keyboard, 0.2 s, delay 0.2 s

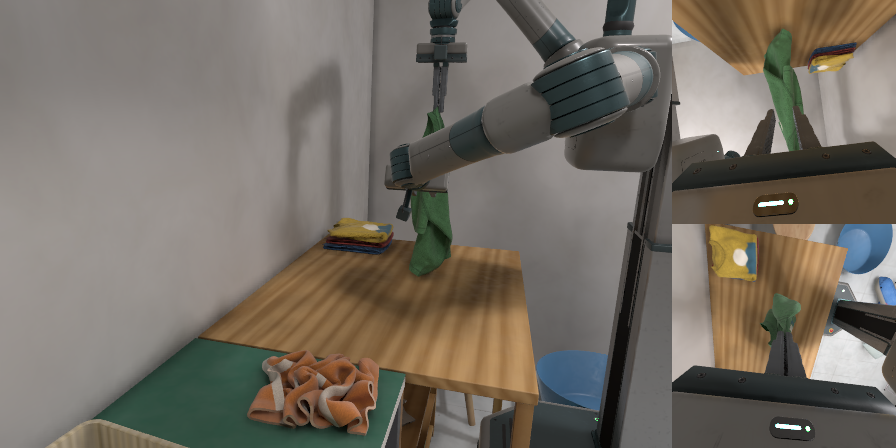R 279 22 1406, 0 100 0, 96 0 -29, 2. L 211 211 1183, 27 34 90, -96 0 29, 33. Base. Camera 1254, 0 24 97, 100 -1 0

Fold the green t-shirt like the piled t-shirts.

R> w1 z2 L> w1
